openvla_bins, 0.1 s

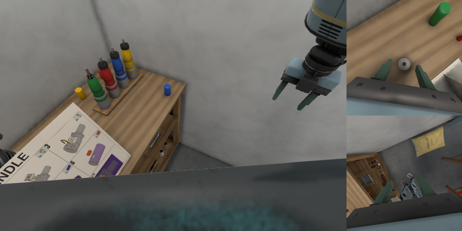R 352 -46 508, 0 59 81, 83 45 -33, 62. L -518 165 624, -11 21 97, 96 -23 16, 62. Base. Head -4 54. Camera 657, 0 -59 -81

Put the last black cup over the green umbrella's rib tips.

128 128 128 128 128 128 145 128 129 132 128 128 128 144 128 128 128 128 128
